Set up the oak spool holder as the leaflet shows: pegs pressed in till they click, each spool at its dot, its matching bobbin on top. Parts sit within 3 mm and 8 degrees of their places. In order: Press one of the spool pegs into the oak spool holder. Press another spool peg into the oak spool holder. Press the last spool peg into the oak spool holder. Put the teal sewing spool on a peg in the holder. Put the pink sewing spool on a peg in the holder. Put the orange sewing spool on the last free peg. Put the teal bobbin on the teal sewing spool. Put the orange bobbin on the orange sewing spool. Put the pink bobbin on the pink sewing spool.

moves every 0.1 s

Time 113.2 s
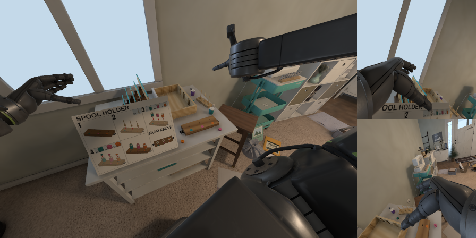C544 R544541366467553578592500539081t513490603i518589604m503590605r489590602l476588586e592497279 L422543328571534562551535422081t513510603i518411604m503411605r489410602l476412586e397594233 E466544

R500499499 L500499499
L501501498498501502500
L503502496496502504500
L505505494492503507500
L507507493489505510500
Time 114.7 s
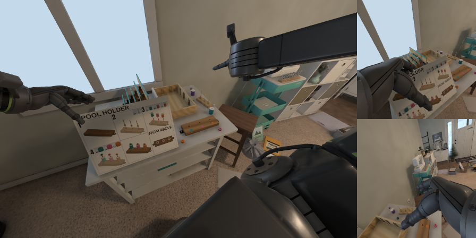C544 R543541366467553578592500539081t513490603i518589604m503590605r489590602l476588586e592497279 L431556319552584515522504402081t513510603i518411604m503410605r489410602l476412586e385565234 E466544

L504504495493503506500e499485503
hold
R500499498
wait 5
L501499498
hold
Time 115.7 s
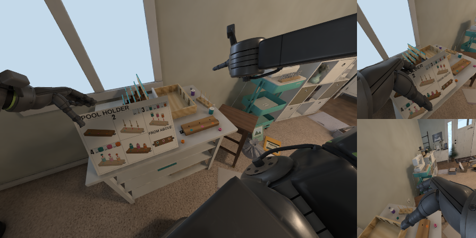C544 R544541366467553578592500539081t513490603i518589604m503590605r489590602l476588586e592497279 L431556318549587510520500402081t513510603i518411604m503410605r489410602l476412586e385561235 E466544

hold
hold
B501499499
B504494496
B511485491
B519475484
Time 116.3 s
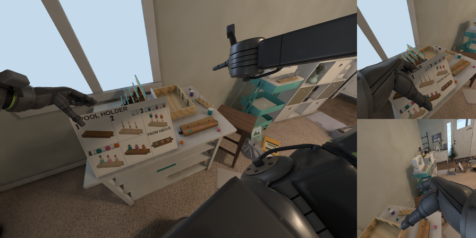C544 R544541367467552579592500539081t513490603i518589604m503590605r489590602l476588586e593497281 L431556319549586510520500402081t513510603i518411604m503410605r489410602l476412586e386561237 E466544

B525465478
B530458473
B535452469
B537449467
B537447466
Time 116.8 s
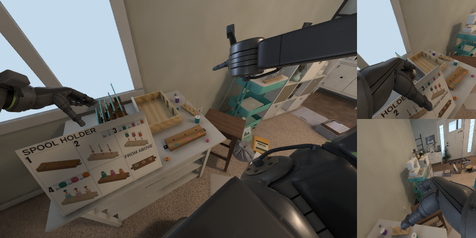C544 R543541366467553578592500539081t513490603i518589604m503590605r489590602l476588586e592497279 L431557318549586510520500402081t513510603i518411604m503410605r489410602l476412586e385561235 E466544

B536448467
B535452469
B531457472
B526464477
B520473483
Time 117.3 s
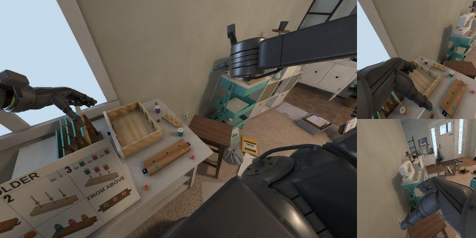C544 R544542366467553578592500539081t513490603i518589604m503590605r489590602l476588586e592497277 L431556318549587509520500402081t513510603i518411604m503410605r489410602l476412586e384561233 E466544

B513483489
hold
hold
hold
hold
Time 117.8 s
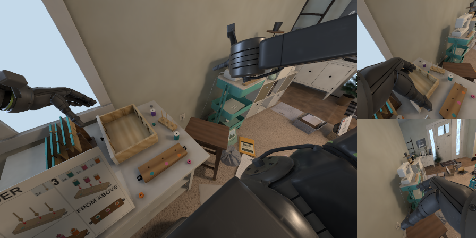C544 R543541366467552578592500539081t513490603i518589604m503590605r489590602l476588586e592497279 L431556318549586510520500402081t513510603i518411604m503410605r489410602l476412586e385561235 E466544

hold
hold
hold
hold
hold
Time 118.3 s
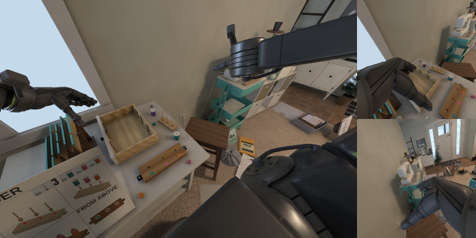C544 R544541366467553578592500539081t513490603i518589604m503590605r489590602l476588586e592497279 L431556318549587510520500402081t513510603i518411604m503410605r489410602l476412586e385561235 E466544

hold
hold
hold
Ri499500500m500494500r500499500
Ri497500500m500472495r500483501l501493503
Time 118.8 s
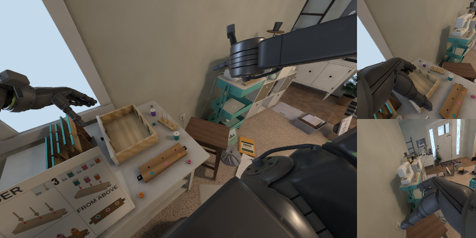C544 R544541366467553578592500539081t513490603i518589604m503589605r489590602l476588586e592497279 L431556318549587510520500402081t513510603i518411604m503410605r489410602l476412586e385561235 E466544

Ri496500500m501453477r501456489l503469505
Ri496500500m502458464r502448464l505449488
Rm502478468r502467456l505456464
Rr501489471l500479463
Rm500498494l502498480
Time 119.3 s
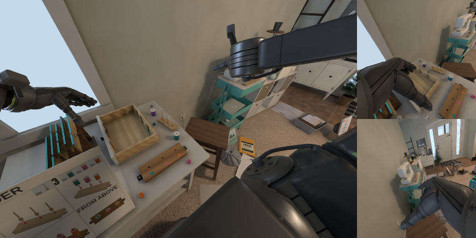C544 R544541366467553578592500539061t513489603i513589604m505537567r491534561l481531558e592497279 L431556318549587510520500402081t513510603i518411604m503410605r489410602l476412586e385561235 E466544

Rm500500495r500500495l502500494
Rl501500497
R502501500499499500500
R505504504497498499500l500501498e508509505
R509511510493495499500e517520509
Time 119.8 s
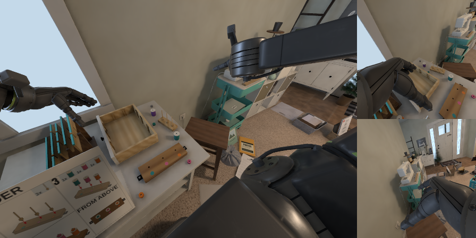C544 R544542367466554577592500540061t513489603i513589604m505537562r492534556l482533551e593498279 L431556318549587510520500402081t513510603i518411604m503410605r489410602l476412586e385561235 E466544

R513519516489492498500e525532515
R514530522485487497500e529544520
R510540526483481496500e530556527
R500551529482474495500e526565533
R487559530483467493500e518572541
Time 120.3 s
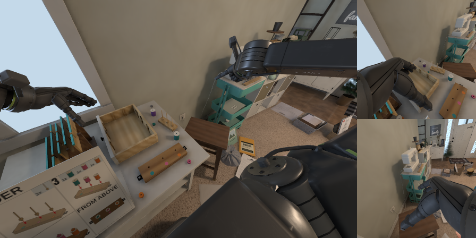C544 R548557376454571554580507559061t513489603i513589604m505537562r492534556l482533550e605518289 L431556318549587510520500402081t513510603i518411604m503410605r489410602l476412586e385561235 E466544

R471564529486461491500e507573546
R456564526491456490500e495571549
R443561521495454489500e484565551
R435553516500454488500e474556549
R432544511503457488500e469546546
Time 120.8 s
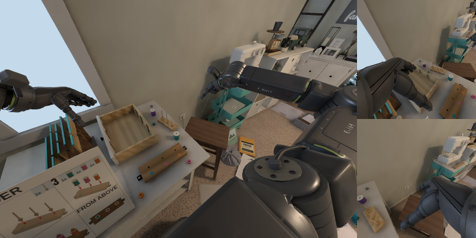C544 R529585386447584509530509595061t513489603i513589604m505537562r492534556l482533550e602548309 L431556318549587510520500402081t513510603i518411604m503410605r489410602l476412586e385561235 E466544

R437535506506462489500e467535540
R447525502507469491500e470523531
R461515500506477494500
R477507499504486496500
R490503499
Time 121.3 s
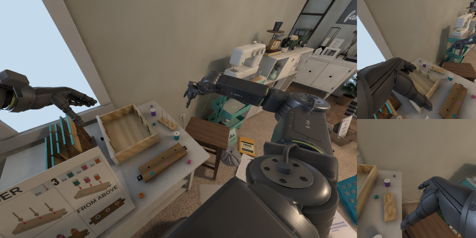C544 R509596387457590493488501599061t513489603i513589604m505537562r492534556l482533550e591558321 L432556318549587510520500402081t513510603i518411604m503410605r489410602l476412586e385561235 E466544

hold
hold
hold
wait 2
R500498497
R500497497
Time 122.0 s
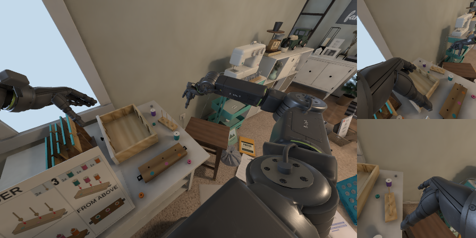C544 R507596387458591493485500599061t513489603i513589604m505537562r492534556l482533550e590558322 L432556318549587510520500402081t513510603i518411604m503410605r489410602l476412586e385561235 E466544

hold
hold
hold
R497508498t500502501i500494502
R493519498t500507501i500488501
R489533497t500512501i500485501
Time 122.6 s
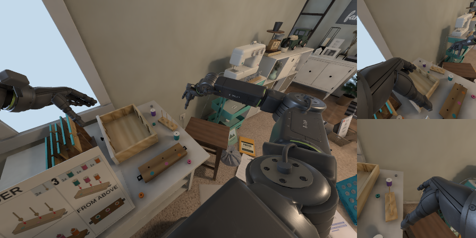C544 R506599387458591493485500599055t513491604i513582606m505537562r492534556l482533550e590559322 L431556318549587510520500402081t513510603i518411604m503410605r489410602l476412586e385561235 E466544

R486542497t500512501i500489500
R486544497i500490500
R487540497t500504499i500489500
R490528497t500504499i500489500
R493519497t500507499i500495500
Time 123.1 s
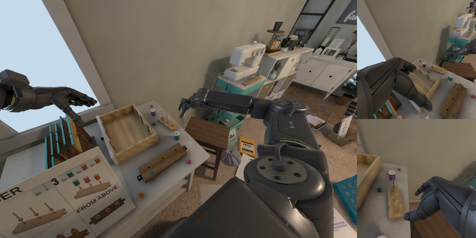C544 R501616386458591493485501599032t513505605i513563606m505537562r492534556l482533550e585565325 L432556318549587510520500402081t513510603i518411604m503410605r489410602l476412586e385561235 E466544

R496511497501501500500t500509500i500495500
R498506498t500509500
Rt500500499
Rt500511498i501487497m500500499r500500498l500500499
Rt500502500i500500499m500500501r500500499l500499500
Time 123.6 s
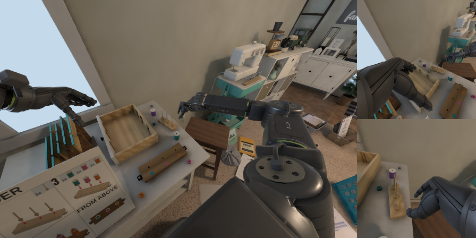C544 R500619386458591494485500599018t513515604i513555605m505537562r492534555l482533550e584567325 L432556318549587510520500402081t513510603i518411604m503410605r489410602l476412586e385561235 E466544

Rt500504500i500503500m500500501
Rt500501500r500500501l500500501
R499500499t500502500
R495508498
R490516498500499500500
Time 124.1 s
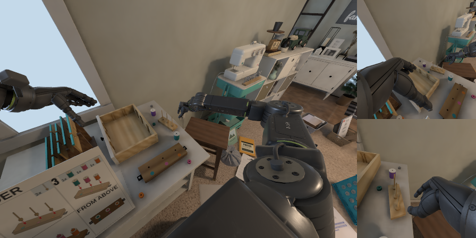C544 R499620386458591494486500599015t513520604i513558605m505537563r492534556l482533550e584567325 L432556318549587510520500402081t513510603i518411604m503410605r489410602l476412586e385561235 E466544

R488520497
R489518498
R493512498
R496507498
hold
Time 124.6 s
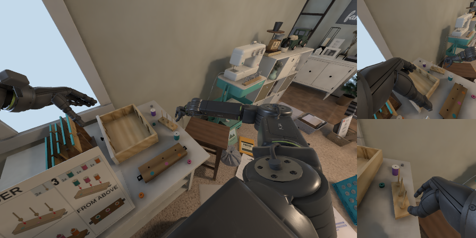C544 R495627386458591493485500599015t513520604i513558605m505537563r492534556l482533551e581571326 L432556318549587510520500402081t513510603i518411604m503410605r489410602l476412586e385561235 E466544

hold
hold
R496507499
R492515499
R487524498
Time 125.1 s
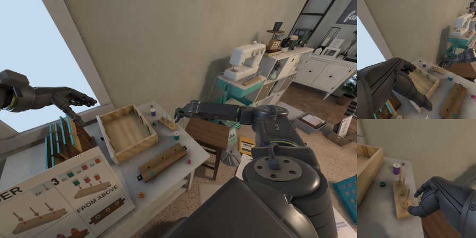C544 R493631386458591494485500599015t513520604i513558605m505537563r492534556l482533551e579573327 L432556318549587510520500402081t513510603i518411604m503410605r489410602l476412586e385561235 E466544

R486528498
R487526497
R490520498
R494511498
hold
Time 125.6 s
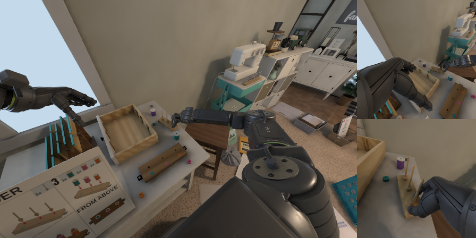C544 R489640385458591493484500599015t513520604i513558605m505537563r492534556l482533551e574579328 L432556318549587510520500402081t513510603i518411604m503410605r489410602l476412586e385561235 E466544

hold
Rt500502500i500499500
Rt500504500i500496500
Rt500504500
Rt500504500i500496500
Rt500503500i500496500
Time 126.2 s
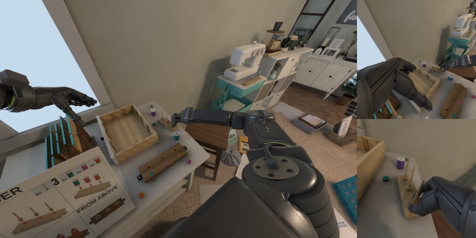C544 R489641385458591494485500599009t513524604i513554605m505537563r492534556l482533551e573579328 L432556318549587510520500402081t513510603i518411604m503410605r489410602l476412586e385561235 E466544

Rt500503500i500496500
Rt500504500i499500500
Rt500504499i500496499m500500499r500500499l500500499
Rt500508497i501491497m500500497r500500498l501500498
R500500499t500509497i502489496r500500497
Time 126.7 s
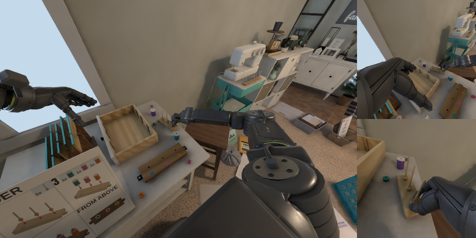C544 R489640385458591494485500599006t513526604i513553605m505537562r492534555l482533550e573579328 L432556318549587510520500402081t513510603i518411604m503410605r489410602l476412586e385561235 E466544

R500498499t501510497i502488496m500500497l501500498
R500490498i502489497m500500497r500500498l501500498
R501481498t501511497r500500498
R500476499m500500497r500500498l500500498
R500477499500500501500t501512496r500500498l500500498
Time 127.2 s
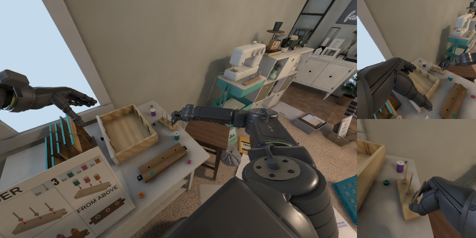C544 R489635385458591494485500599005t513526604i514552605m505537557r492533551l482533546e575577328 L432556318549587510520500402081t513510603i518411604m503410605r489410602l476412586e385561235 E466544

R500484499i502489496m500500498r500500498l500500498
Ri502488496m500500498r500500498l500500498
Rm500500498r500501498l500501498
Rt501512496m500500498
Rt501513496i501487495m500501498r500501499
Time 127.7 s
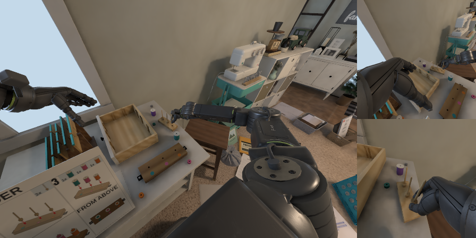C544 R489632385458590494485500599005t513527604i514552605m505537554r492534548l482534543e575576328 L432556318549587510520500402081t513510603i518411604m503410605r489410602l476412586e385561235 E466544

R500499497r500501499l500501499
R500496488500497500500
R499493476500494500500t502514496i502487495
R497490461500490500500r499501499l500501500
R495488449500487500500
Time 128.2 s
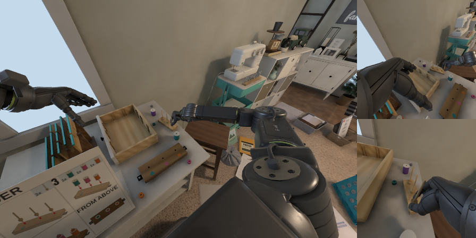C544 R488630376458590491477500597005t513527604i514551605m505538553r491535547l482535543e579574327 L432556318549587510520500402081t513510603i518411604m503410605r489410602l476412586e385561235 E466544

R493487442500485499500
R491487438499484499500
R488489437499483500500
R485490437499482500500
R481493438499482500500e497499502
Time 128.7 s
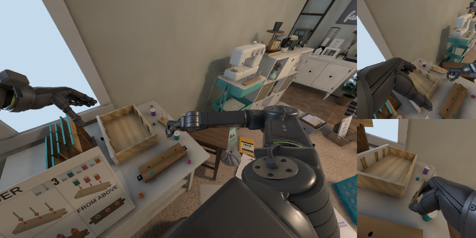C544 R484625349463591481454500589005t514527604i514551605m505538553r491536547l482535543e584571324 L432556318549587510520500402081t513510603i518411604m503410605r489410602l476412586e385561235 E466544

R477496440499482500500
R471499442499482500500
R467503445500483500500
R463506449500483500500
R464509454500483500500
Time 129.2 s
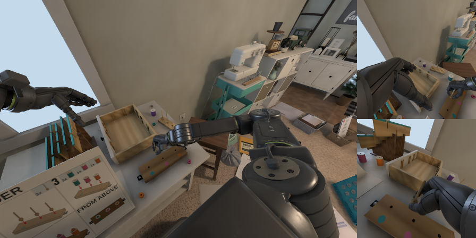C544 R471626325469591472433500574005t514527604i514551605m505538553r491536547l482535543e577577327 L431556318549587510520500402081t513510603i518411604m503410605r489410602l476412586e385561235 E466544

R470513462499486500500
R478517471499491500500
R487518482
R493517490
R498512496
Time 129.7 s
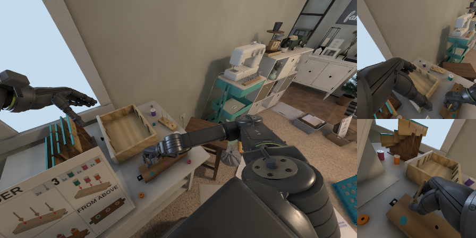C544 R463633315473591468425501566005t514527604i514551605m505538553r491536547l482535543e567585328 L432556318549587510520500402081t513510603i518411604m503410605r489410602l476412586e385561235 E466544

R500508499
hold
R500501499
hold
hold
R500500499t501516494i502485494
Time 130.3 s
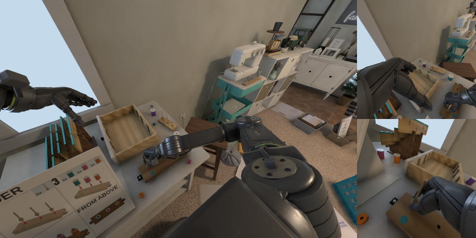C544 R463635315472591468425501566005t514527604i514551605m505538553r491536547l482535543e567586327 L432556318549587510520500402081t513510603i518411604m503410605r489410602l476412586e385561235 E466544

R501502500501499501500t501517494i502484494
R501504500
R501505500
R500506500500500500500
R500506500
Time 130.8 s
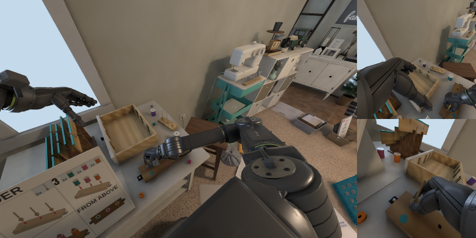C544 R463637315472591468425500566005t513527604i513551605m505538553r491536547l482535543e567587327 L432556318549587510520500402081t513510603i518411604m503410605r489410602l476412586e385561235 E466544

R500506499
R500506499
R501506499
hold
hold
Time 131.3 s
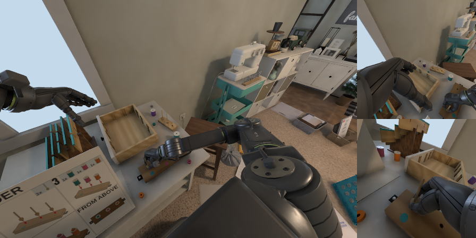C544 R463639316472591468425499566005t514527604i513551605m505538553r491536547l482535543e567588327 L431556318549587510520500402081t513510603i518411604m503410605r489410602l476412586e385561235 E466544

hold
R500500499t500512496i502488496
R500498499t500504499i501496499
Rt500499500i500501500
R500498499t500499500i500501500
Rt500499500i500502500
Rt500498500i500502500
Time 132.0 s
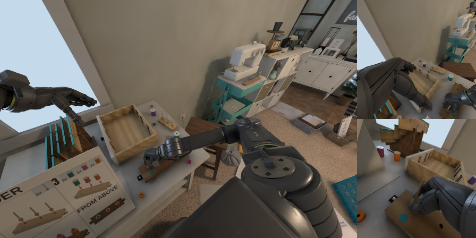C544 R463638315472591468425500566008t514525604i513554605m505538553r491536547l482535543e567588327 L432556318549587510520500402081t513510603i518411604m503410605r489410602l476412586e385561235 E466544

Rt500496500i500504500
Ri500503500
Rm500499504r500498502l500500502
Rt500496500i500504500m500500505r500498505l501498504
R502500500t499496500m500500505l501498505
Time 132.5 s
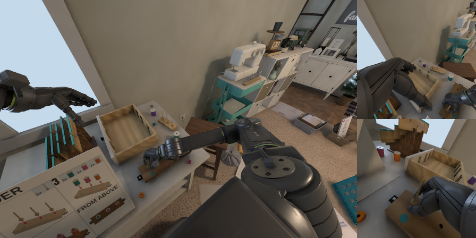C544 R463638315472591468425500566014t513521604i513557605m505537555r491534548l481535544e567588327 L432556318549587510520500402081t513510603i518411604m503410605r489410602l476412586e385561235 E466544

Rt499505500i499496500m500499507r500500506l501498505
Rt499505500i499496500m500499505
Rt500505500i500495500
Rt500504500i501495500l500500501
Rt500504500i501495500
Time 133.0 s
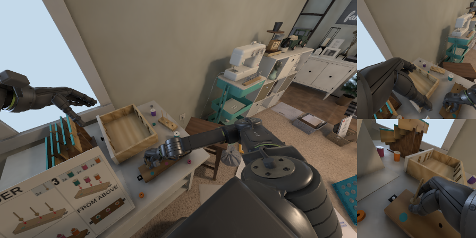C544 R463638316472591468425500566008t513525604i513554605m505536562r491534555l482533550e567587326 L432556318549587510520500402081t513510603i518411604m503410605r489410602l476412586e385561235 E466544

Rt500504500i500495500
Rt501506498i501493498
Rt502521492i503479491m500500498r500500498l500500498
Rt504533483i507468481m500500497l501500498
Rt505535480i508466479r500500498l501500498
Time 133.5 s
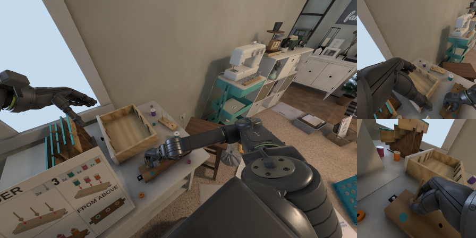C544 R463638316472591468425500566004t513527604i513551605m505537560r491534554l482533549e567587326 L432556318549587510520500402081t513510603i518411604m503410605r489410602l476412586e385561235 E466544

Rt505536480i508466479m500500497r500500498l501500498
Rt504533483i507468482r500500498
Rt503525489i505475488m500500497r500500498l500500498
Rt502517494i503482493r500500498l500500498
R500500499i503483493m500500497r500500498
R500501499r500501498l500501498
R500504499m500500498r500501498
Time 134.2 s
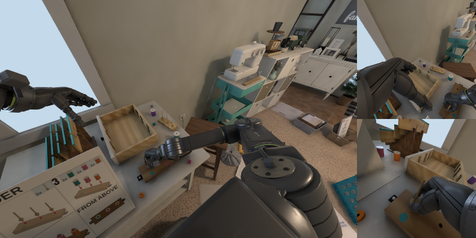C544 R463638316472591468425500566005t513527604i513551605m506537555r492534550l482533545e567588326 L432556318549587510520500402081t513510603i518411604m503410605r489410602l476412586e385561235 E466544

R501508499
R501510499t502521491i504479491m500501498r500501498l500501499
R501511499t502525489i505476489
R501510499t501528487i505473486r500501499l500501499
R501508499t501530485i506470484r500501499
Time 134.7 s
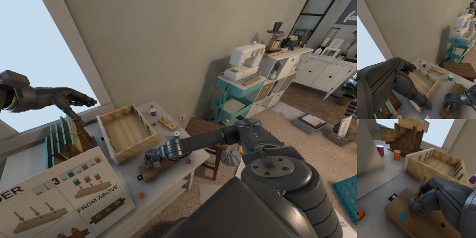C544 R463641316471590468425499566004t515528604i513551605m506538552r492535547l482535543e567589326 L431556318549587510520500402081t513510603i518411604m503410605r489410602l476412586e385561235 E466544

Rt501533482i507467480
Rt501534481i507465479
R501504499
R501500499
R501498500t499518493i503480492
